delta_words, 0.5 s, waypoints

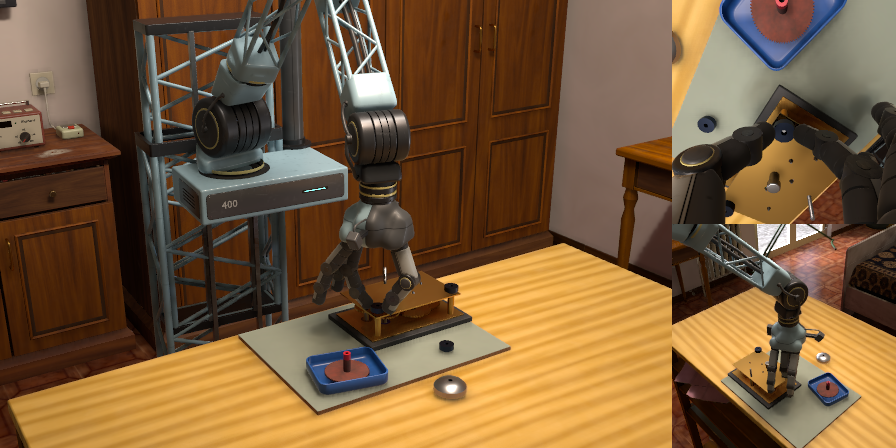R 63 611 1269, 1 100 0, -87 1 49, 18, tips 0 -21 176, 30 96 176, 0 20 179, -30 94 176. Camera 699, 0 35 94, 100 1 0

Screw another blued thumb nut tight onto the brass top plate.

R right 1 ccw 26 open 6t500496500i500501500m500503500r500500500
